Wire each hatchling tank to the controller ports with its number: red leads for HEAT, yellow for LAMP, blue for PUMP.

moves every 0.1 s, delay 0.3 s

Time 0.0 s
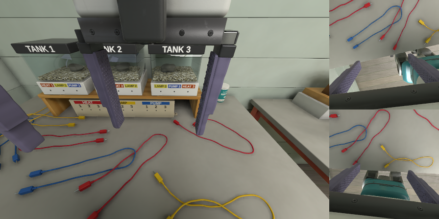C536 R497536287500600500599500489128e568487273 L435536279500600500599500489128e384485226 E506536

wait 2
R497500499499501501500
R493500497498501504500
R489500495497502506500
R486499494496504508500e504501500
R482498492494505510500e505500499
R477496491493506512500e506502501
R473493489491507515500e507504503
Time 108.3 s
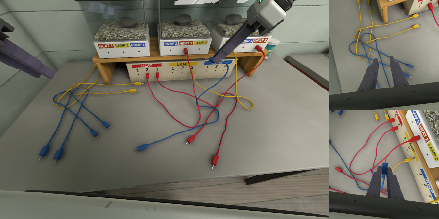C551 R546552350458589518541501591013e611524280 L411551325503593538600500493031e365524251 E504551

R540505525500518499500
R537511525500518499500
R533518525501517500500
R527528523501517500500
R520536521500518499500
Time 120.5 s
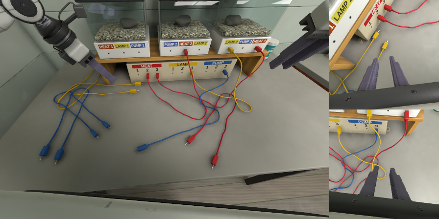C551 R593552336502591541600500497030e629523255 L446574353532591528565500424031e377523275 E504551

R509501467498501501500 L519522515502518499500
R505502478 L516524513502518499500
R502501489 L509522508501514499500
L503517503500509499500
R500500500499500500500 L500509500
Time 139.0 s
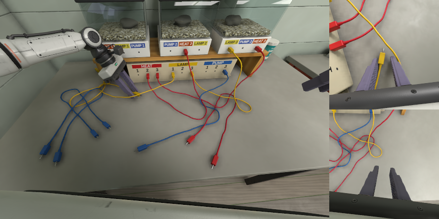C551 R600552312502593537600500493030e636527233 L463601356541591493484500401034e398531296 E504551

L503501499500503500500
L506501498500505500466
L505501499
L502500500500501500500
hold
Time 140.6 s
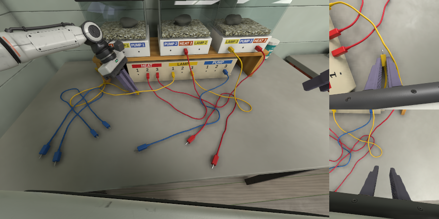C551 R600552312502593537600501493030e636527233 L464597356540591493482500402014e399528296 E504551

L499485501499483500500e492489492
L499484502499483500500
L499484502500483500500
L499484501500483500500
L499484501500483500500
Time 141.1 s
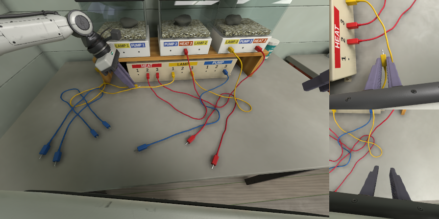C551 R600552312502593537600501493030e636527233 L463588357540591506515500401014e393522291 E504551

L499484501500482500500
L499485501500482500500
L499485501499483500500e501485496
L499484502499483500500
L499484502500483500500
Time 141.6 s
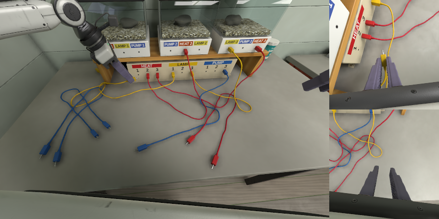C551 R600552312502593537600500493030e636527233 L463579358536591520547500412014e390516288 E504551

L498485502500483501500
L498484503500483501500
L498484503500483500500
L498485503500482500500
L497486504500482500500
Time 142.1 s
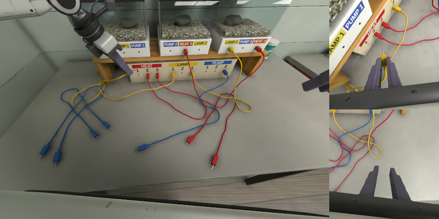C551 R600552312502593537600500493030e636527233 L462572359528592529571500430014e391509286 E504551

L496486505499483500500e510486500
L496486507500483500500e511486500
L495489509500483500500e511489502
L493492511500483500500e512491504
L492498512500483500500e512494505
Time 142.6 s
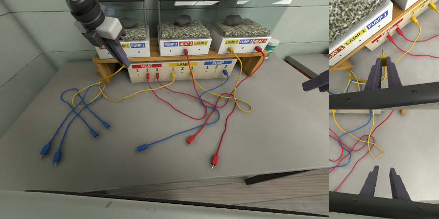C551 R600552312502593537600500493030e636527233 L460562361515592537592500461014e395502285 E504551

L492503513500482500500e513496506
L493505512500483500500
L495506510500484500500
L497504506501490500500
hold
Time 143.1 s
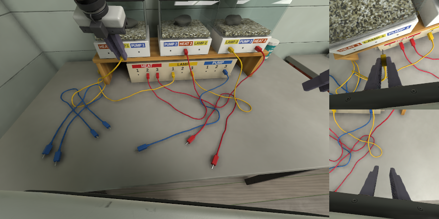C551 R600552312502593537600500493030e636527233 L457559367502592540600500494014e402498288 E504551

hold
L500500503
L500500507
L500500507
L500500506
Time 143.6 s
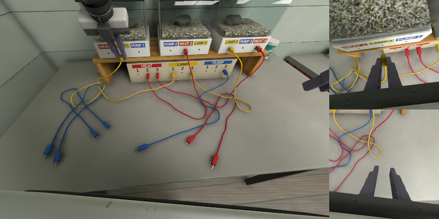C551 R600552312502593538600500493030e636527233 L455561370496591540600500509014e405497289 E504551

L500500506501500500500
L500500507
L499500508501500500500
L499500510
hold
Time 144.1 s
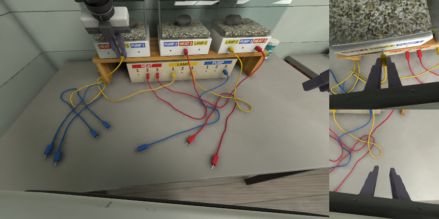C551 R600552312502593538600500493030e636527233 L455561373496591540600500509014e406498291 E504551

L499501505
L499501505502500500500
hold
L499501506
L499501510502500500500
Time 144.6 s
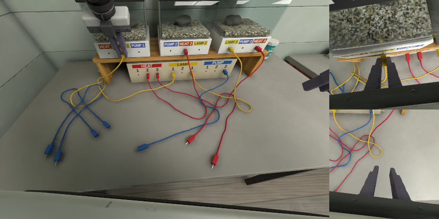C551 R600552312502593538600500493030e636527234 L455561376496592540600500509014e408499293 E504551

L498502515503500501500
L498503518504500501500
L498504518504500500500
L498504518
L498504516
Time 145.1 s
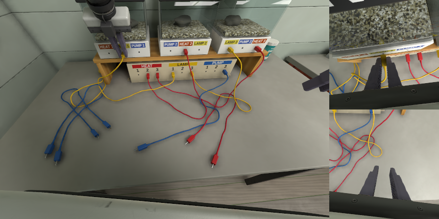C551 R600552312502593538600501493030e636527234 L455561377496591541600501509014e409500294 E504551

L498503511503500500500e499497498
L499501505501500499500
L500500501
L500500497500500500500
hold
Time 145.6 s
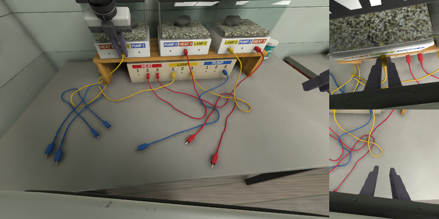C551 R600552312502593538600501493030e636527234 L455561378496591541600501508014e409500294 E504551

hold
hold
L500500497499500500514
hold
hold
hold
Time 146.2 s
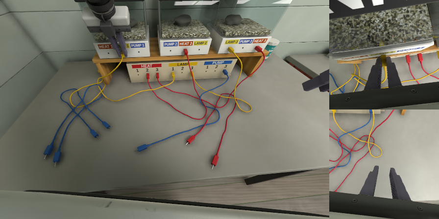C551 R600552312502593537600500493030e636527233 L455561376496591541600500508014e408499292 E504551

hold
hold
hold
hold
L501493496500500500503
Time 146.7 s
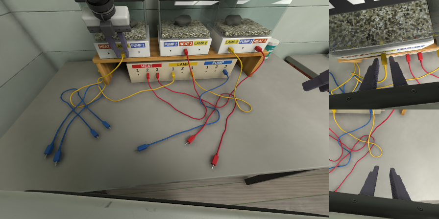C551 R600552312502593537600500493030e636527233 L455561376496592540600500509028e408499292 E504551

L501487492500501500500
L500484488500507500500
L499485484501514500500
L497489481501517500500
L497492480500518500500
L496494479499518500500e478502485
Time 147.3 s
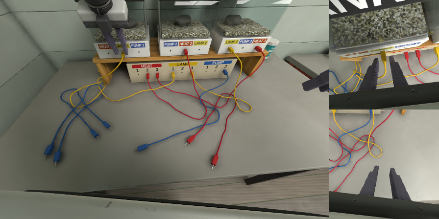C551 R600552312502593537600501493030e636527233 L455556373498592540600501504031e406497290 E504551

L496496478500518500500
L495497478500517500500
L495498478500517500500
L495500478500517499500
L495501478500517499500
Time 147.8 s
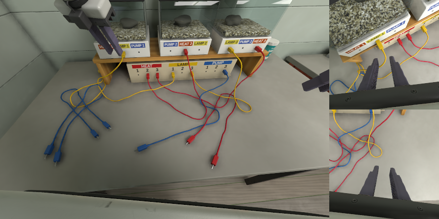C551 R600552312502593537600501493030e636527233 L453552361512591540595501470031e393499281 E504551

L494502478499518500500
L494502478499518500500
L495503478500517500500
L495505478500517500500e488509487
L495506479500518500500e489508487
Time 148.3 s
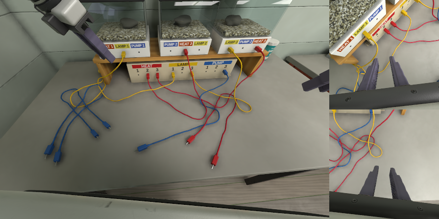C551 R600552312502593537600501493030e636527233 L450552349525591534580500440031e382506274 E504551

R500500500 L495507480500518500500
L495510480500517500500
L495512481500517500500
L495513482499518499500
L496515483499518499500
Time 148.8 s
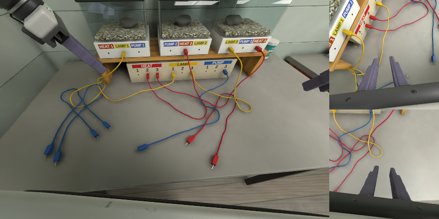C551 R600552312502593537600501493030e636527233 L447554337535590524555501417031e375511267 E504551

L496517485500517500500
L496517486500517500500
L497518487500517500500
L497519488500517500500
L497520489500518500500
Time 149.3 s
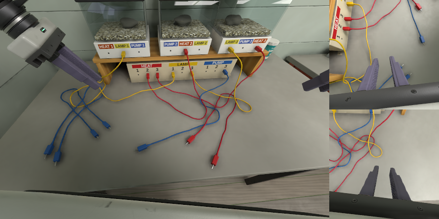C551 R600552312502593537600501493030e636527233 L445562327542590511524500403031e371518263 E504551

L497521491500518500500e501502503
L498521491500517500500
L499520492500517499500
L498521492500518499500
L497521492500518500500
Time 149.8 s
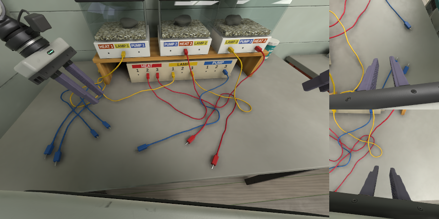C551 R600552312502593537600500493030e636527233 L443573321544590496490500400031e370522263 E504551

L497521491500517500500
L498521492500517500500
L498519493500517500500
L498516494500516500500
L499509496500510500500
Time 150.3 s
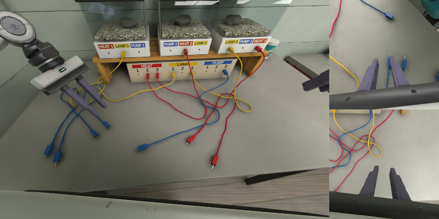C551 R600552312502593537600500493030e636527233 L442585316541589481458500409031e371524267 E504551

L500502499
hold
hold
L500505500e501497501
L500511499
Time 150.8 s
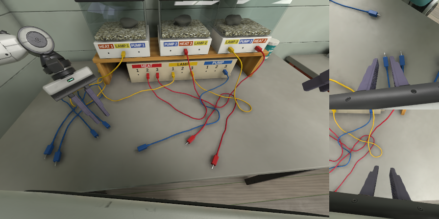C551 R600552312502593538600500493030e636527233 L441592313536589472439500421031e374526271 E504551

L499515499
L498517499
L499516500
L499512500
L500506500
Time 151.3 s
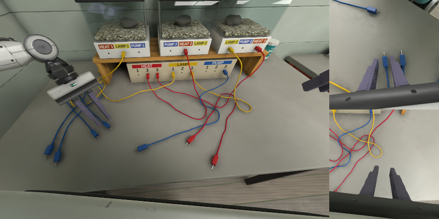C551 R600552312502593538600500493030e636527233 L441596313536589472439500421031e374526271 E504551

L500502500
hold
L500500500500501500470
hold
hold
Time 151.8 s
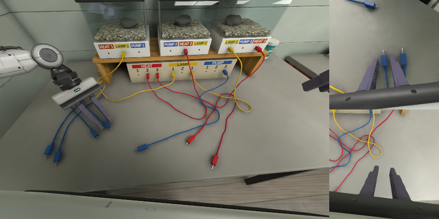C551 R600552312502593537600500493030e636527233 L441601313536589473439500421031e374528271 E504551

hold
hold
hold
L501492500500492500500
L502484502500484500500
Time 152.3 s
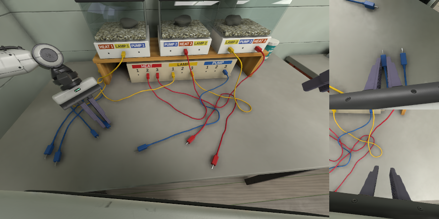C551 R600552312502593537600500493030e636527233 L441601313536589472438500421014e374528272 E504551

L503475503500482500500
L504468504500483500500
L505465504500483500500
L505465504499483500500e495491488
L505465504499483500500e497490491
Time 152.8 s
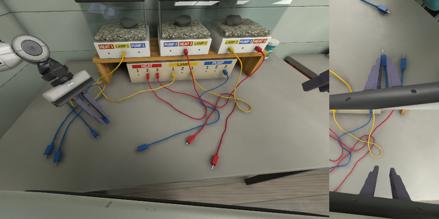C551 R600552312502593538600500493030e636527233 L442595314540589480454500411014e371527267 E504551

L506465504500483500500e498493493
L507465505500482500500e499493495
L508466507499482500500e501491499
L512468510499483500500e504487504
L515471513500483500500e507485508
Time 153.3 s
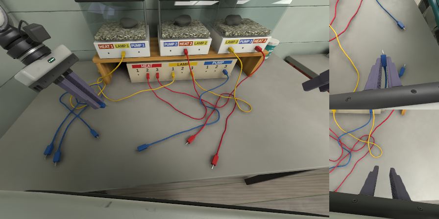C551 R600552312502593537600501493030e636527233 L445573316544590496490500401014e369523261 E504551

L518475517500482500500e509484511
L521479519500482500500e512483514
L524485521500483500500e514482516
L526490522501483500500
L527494523501482500500
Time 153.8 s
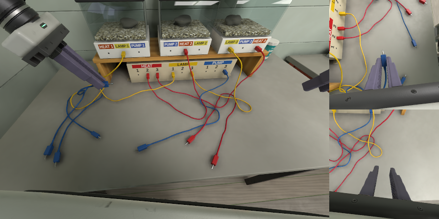C551 R600552312502593538600500493030e636527233 L453557323543590510524500403014e372516264 E504551

L527498524500482499500
L527500524500482499500
L526500524500482500500
L526500523500483500500e529481517
L527500523501483500500
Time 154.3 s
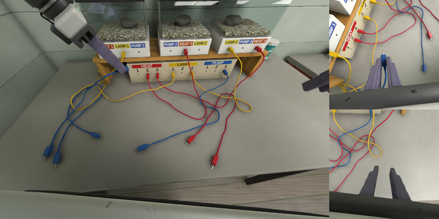C551 R600552312502593538600500493030e636527233 L466553335538590523552500414014e382506274 E504551

L527500524501482500500
L527500524500482500500
L527500523500482500500
L527500523501483500500
L526500524501483500500e542490512
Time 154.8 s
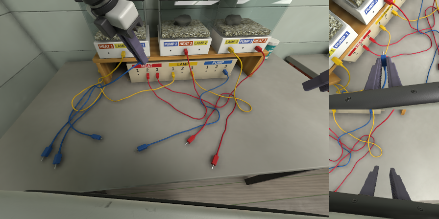C551 R600552312502593537600500493030e636527233 L481552348527590534577500437014e399496285 E504551

L526501524501482500500e545493511
L526502524501482499500e546498510
L525505525500483499500
L523509525500483500500
L519513523501483500500
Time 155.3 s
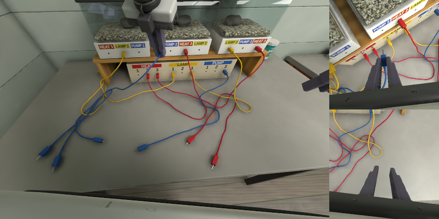C551 R600552312502593538600500493030e636527233 L497553362512590542595501470014e423491293 E504551

L511515517501483500500
L503514510501484500500
L500508504501490500500
hold
hold
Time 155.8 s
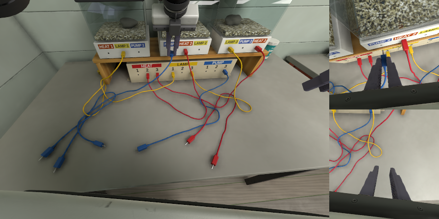C551 R600552312502593537600500493030e636527233 L507559374498590543600500503014e448497298 E504551

L500500503
L500501507
L500501507
L500500506
L500499506501500500500
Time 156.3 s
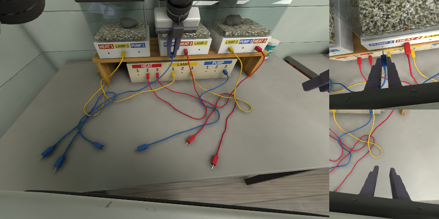C551 R600552312502593538600500493030e636527233 L507561376496590544600500509014e451498298 E504551

L500500507
L499501508502500500500
L499501509
L499501509
hold
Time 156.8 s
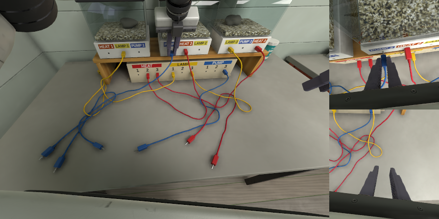C551 R600552312502593538600500493030e636527233 L507561379496590544600500509014e454501299 E504551

hold
L499502510502500500500
L498503515
L498503518503500500500
L498504518504500500500e504502500
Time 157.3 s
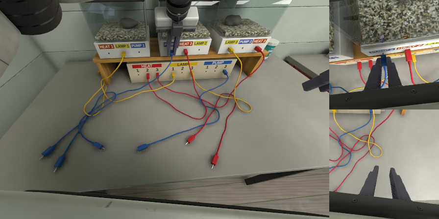C551 R600552312502593538600500493030e636527234 L507561380496589545600500509014e455502300 E504551

hold
hold
L499503511503500500500
L499501505501500499500
L500501501500500499500
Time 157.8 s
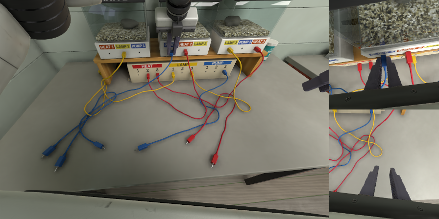C551 R600552312502592538600500493030e636527234 L507561383495589545600501509014e457503301 E504551

L500500497
L500500497499500500500
hold
hold
hold
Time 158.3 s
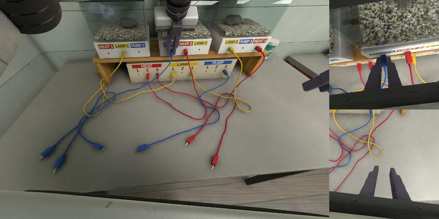C551 R600552312502593537600501493030e636527233 L507561381496589545600500509014e455501299 E504551

L500500497499500500514
hold
hold
hold
hold
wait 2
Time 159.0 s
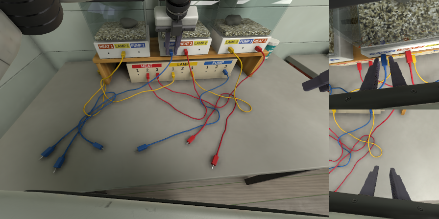C551 R600552312502593537600500493030e636527233 L507561381496590544600500508028e455502299 E504551

hold
L501494496500500500503
L499487491
L491480484
L481479478
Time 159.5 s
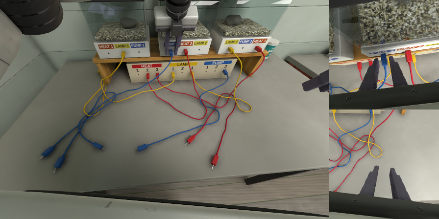C551 R600552312502593537600500493030e636527233 L507561380496590544600500509028e455502299 E504551

L469484475e459474488
L461491474499501500500e452477486
L456496475e449484486
L455500477498502500500e450490485
L454501478498502500500
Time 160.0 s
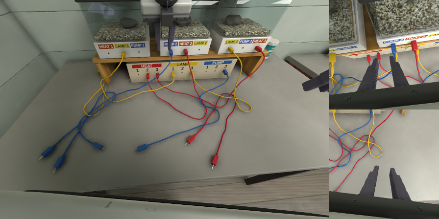C551 R600552312502593537600501493030e636527233 L499552371496590544600500508031e442491295 E504551

L454501477498502500500
L455501477498502501500
L455502478498503501500e457504478
L455502478498503500500e457507475
L454501477497503500500e458511475
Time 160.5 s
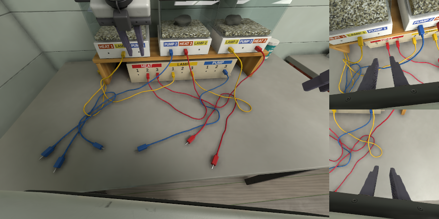C551 R600552312502593537600501493030e636527233 L472551356499590543600500504031e414486286 E504551

L454501477497503501500e460514474
L455501477498503501500e463517472
L456501478498502501500e465521471
L456501478498502500500e466528473
L455501477e468534474
